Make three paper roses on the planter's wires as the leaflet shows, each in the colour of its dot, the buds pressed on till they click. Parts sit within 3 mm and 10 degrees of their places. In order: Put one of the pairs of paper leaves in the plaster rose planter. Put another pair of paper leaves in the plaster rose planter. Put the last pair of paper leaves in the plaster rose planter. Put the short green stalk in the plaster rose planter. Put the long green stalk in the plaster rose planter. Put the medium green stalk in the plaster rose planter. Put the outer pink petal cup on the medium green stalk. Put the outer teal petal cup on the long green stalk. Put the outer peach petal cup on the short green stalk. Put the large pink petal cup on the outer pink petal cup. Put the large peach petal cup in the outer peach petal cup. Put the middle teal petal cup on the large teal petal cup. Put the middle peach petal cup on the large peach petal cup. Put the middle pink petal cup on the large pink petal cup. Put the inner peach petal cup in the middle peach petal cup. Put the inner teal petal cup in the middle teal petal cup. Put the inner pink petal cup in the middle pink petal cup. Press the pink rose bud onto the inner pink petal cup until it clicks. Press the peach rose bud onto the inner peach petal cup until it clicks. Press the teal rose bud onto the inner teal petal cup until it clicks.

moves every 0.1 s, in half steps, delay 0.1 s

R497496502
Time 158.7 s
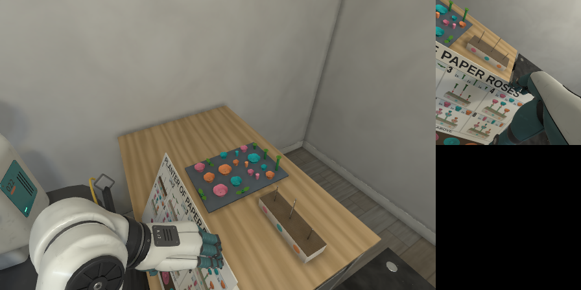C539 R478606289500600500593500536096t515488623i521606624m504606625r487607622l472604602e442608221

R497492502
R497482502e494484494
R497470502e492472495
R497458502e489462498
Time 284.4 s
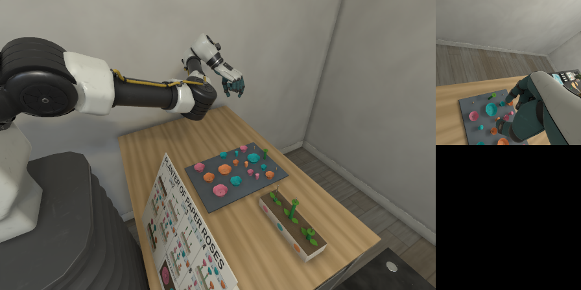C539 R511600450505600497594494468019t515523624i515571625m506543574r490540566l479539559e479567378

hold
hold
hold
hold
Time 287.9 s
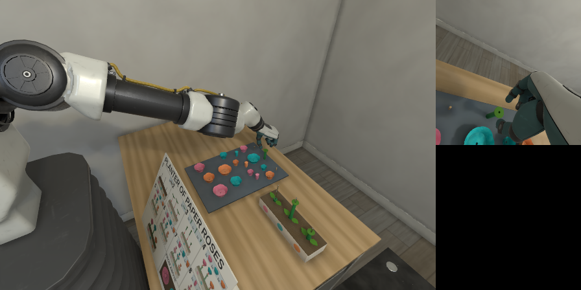C539 R547654426500600500598500517019t515523624i515571625m506543574r490540566l479539559e494567353

R496502498
R496510498
R496522498
R496526498
R496526498
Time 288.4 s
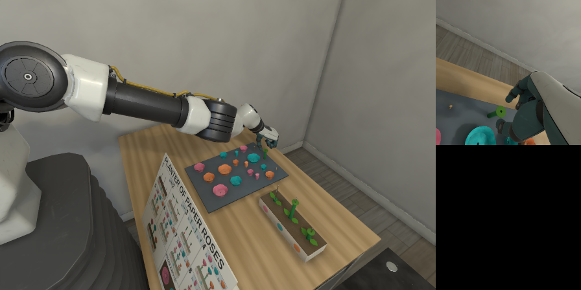C539 R547656426500600500598500517019t515523624i515571625m506543574r490540566l479539559e492572354

R496520498
R494512499
R496504498
R496498498
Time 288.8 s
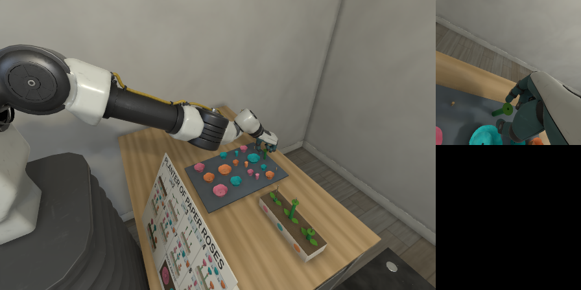C539 R547662426499600500598501517019t515523624i515571625m506543574r490540566l479539559e486578356

hold
hold
R496494498t500504500i500497500
hold
hold
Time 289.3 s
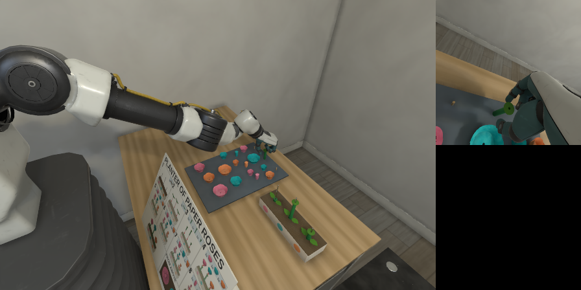C539 R547662426500600500598500517018t515524624i515570625m506543574r490540566l479539559e486579356

Rt500503500i500497500
hold
Rt499503500i499497500
Rt499503500i499497500
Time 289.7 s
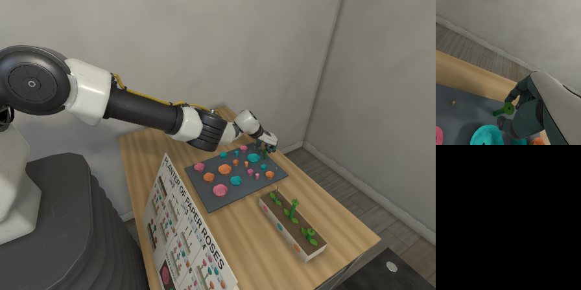C539 R547662426500600500598500517012t515528624i516566625m506543574r490540566l479539559e486579356

Rt500503500i500497500
Rt500503500i500496500
Rt500503500i500496500
Rt500503500i500496500
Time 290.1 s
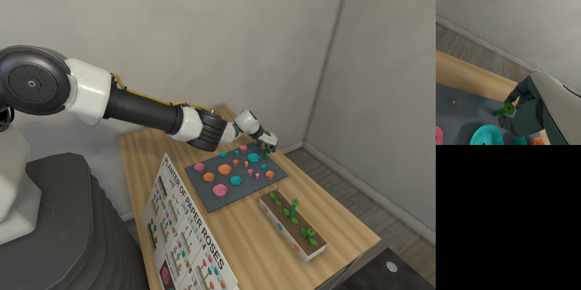C539 R547662426500600500598500517006t515532624i515563625m506543574r490540566l479539559e486579356

Rt500503500i500496500
Rt500503500i500496500
Rt500503500i501496500
Rt500502499i500497499m500500499
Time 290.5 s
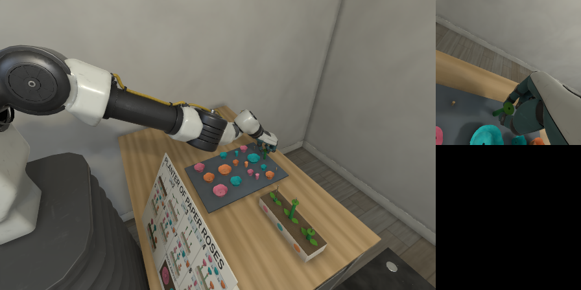C539 R547662426500600500598500517001t515535624i516559626m506543574r490540566l479539559e486579356

Rt501505498i501494497m500500497r500500497l501501498
R496488498
R496480498t501506498i501494498m500500497r500500497l501500497
R497466499t500506499m500500497r500500497l500500498
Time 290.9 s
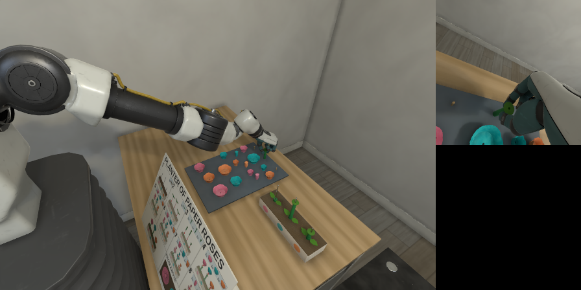C539 R547662426500600500598500517000t515536623i516557625m506543572r490540563l479539557e486578356

R497454502499500498500m500500497r500500497l500500498
R495440515498502494500m500500497r500500497l500500498
R493432530495506489500
R481426545493510488500m500500497r500501498l500501498
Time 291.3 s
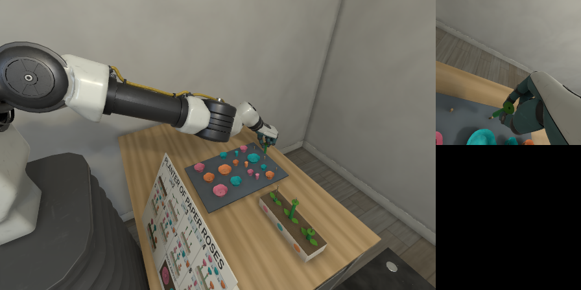C539 R547652428503600499599497516000t515536624i516558625m507544568r490540560l479539554e492571354

R463422554492512491500
R450422555494512494500
R439426553498512501500t501505498m500501498r499501499l500501499
R429430549502514503500
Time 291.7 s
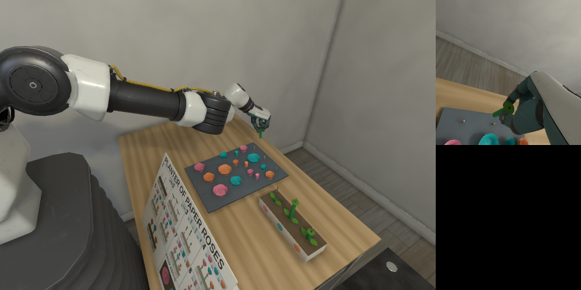C539 R540637440508600494599493508000t515536624i516558625m507544566r490541558l478540553e489570362

R427434541505514504500
R424436536507514507500
R423430532507516507500
R430432523506516506500
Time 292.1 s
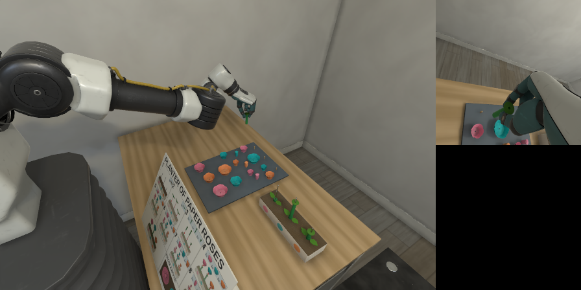C539 R524624449503600498600497498000t515536624i516557625m507545564r490542558l478541552e485569369

R436438515505516504500
R450450503502516503500
R465462496499512503500
R475474494499508503500
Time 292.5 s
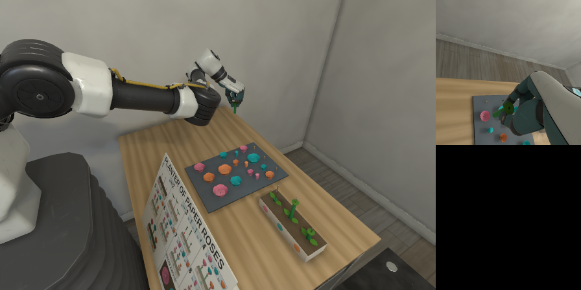C539 R512613452501600500599499486000t515536624i516557625m507545564r490542558l478541552e482569373

R484484494
R491490494500504500500
R497494495500502500500
hold
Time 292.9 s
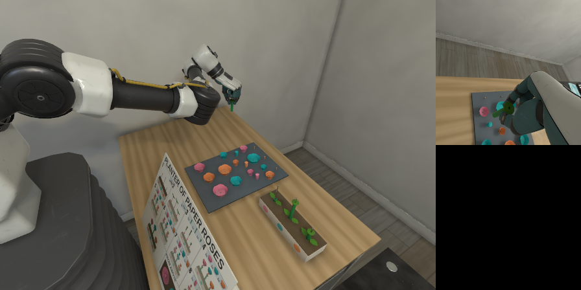C539 R510610452500600500598500482000t515536624i516557625m507545564r490542558l478541552e482568374

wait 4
R500498496
hold
hold
R499498498
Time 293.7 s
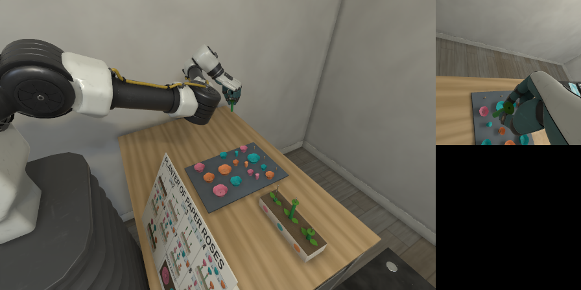C539 R510610452500600500599500483000t515536624i516557625m507545564r490542558l478541552e482568374

hold
Rt502506499r500501500 B500500499
B497503491
B493508477
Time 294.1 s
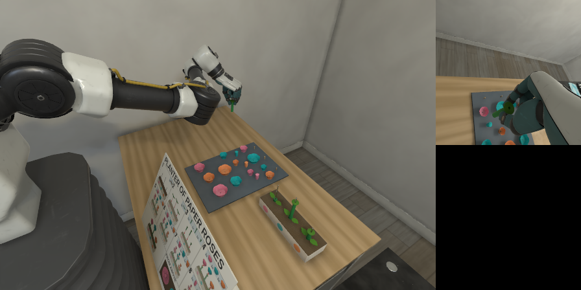C539 R510611452500600500598500483000t516536624i516558625m507545564r490542558l478541552e482568374

B489514460
B485519446
R497490488 B482522436
B480524432
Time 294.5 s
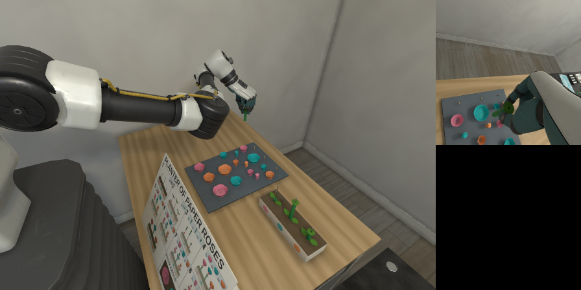C539 R525611427500600500595500470000t516536624i516558625m507545564r490542558l478541552e486568357

B480524432
B482522436
B485519445
B489514459
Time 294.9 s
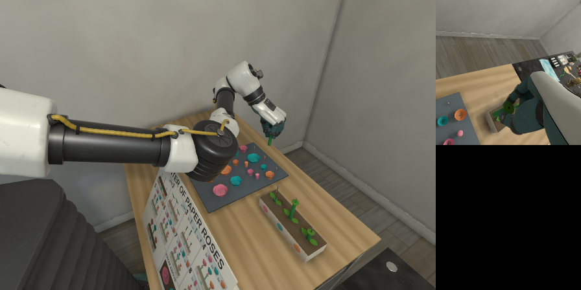C539 R541610384500600500588500452000t516536624i516558625m507545564r490542558l478541552e489568324

B493509475
hold
hold
hold
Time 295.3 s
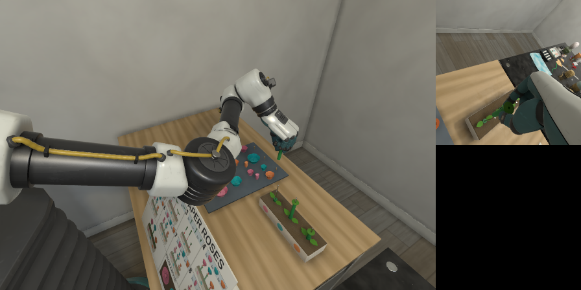C539 R544610371500600500584501446000t516536624i516558625m507545564r490542558l478541552e488569311

hold
hold
hold
hold
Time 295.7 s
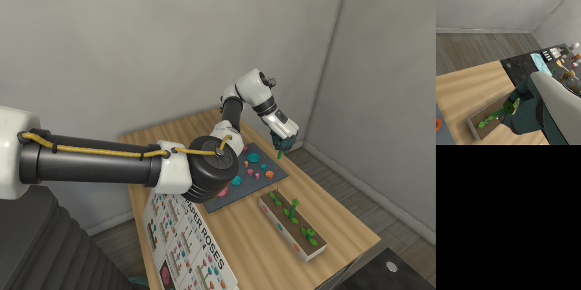C539 R544611372500600500584500447000t516536624i516558625m507545564r490542558l478541552e488568311

hold
hold
R497498495500502500500
R496500490500508500500
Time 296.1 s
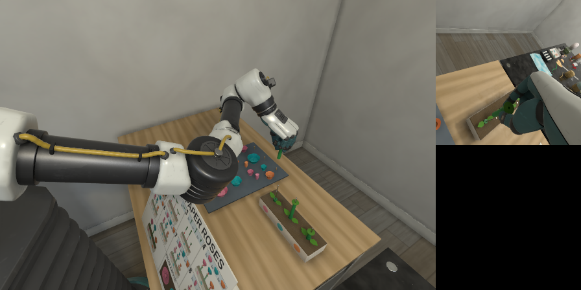C539 R544611372500600500584500446000t516536624i516558625m507545564r490542558l478541552e488568311

R497502481500514500500
R496508472500520500500
R495516463499526498500t500506498
R495524458500530500500
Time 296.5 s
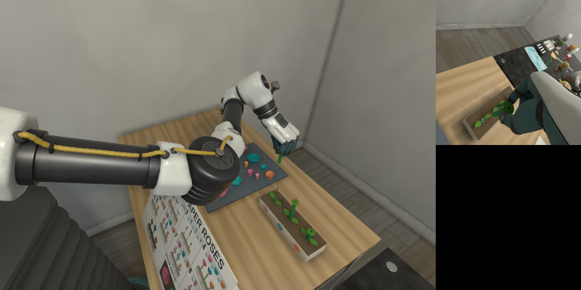C539 R544613367500600500578500437000t516536624i516558625m507545564r490542558l478541552e489568309

R494534461500526500500
R497538469500520500500
R494538480500512500500
R496526490500506500500
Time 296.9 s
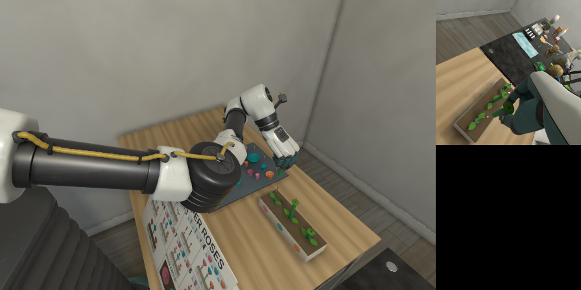C539 R544621360500600500566500425000t515536624i516558625m507545564r490542558l478541552e489569307

R497514495
R496508498
R497502499
R497498499
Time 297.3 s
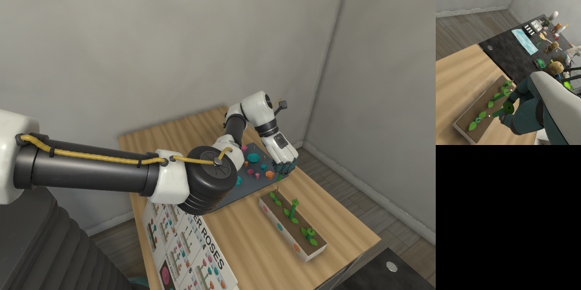C539 R543624360500600500565500424000t515536624i516558625m507545564r490542558l478541552e488571307

hold
hold
R496500498498500497500
R494506499496500493500
R493520497496500493500
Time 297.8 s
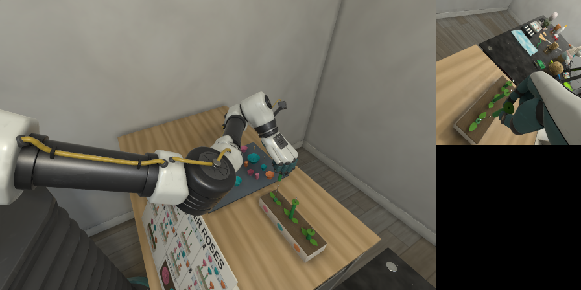C539 R544625360501600499565498424000t515536624i516558625m507545564r490542558l478541552e487572308

R494526499497500495500
R496522498498500497500
R497512499
R497506499
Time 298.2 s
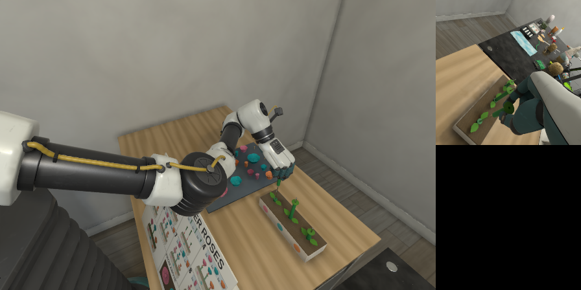C539 R543630360504600497564495424000t515536624i516558625m507545564r490542558l478541552e483577310

R496508498
R496520498
R498536497
R497554499
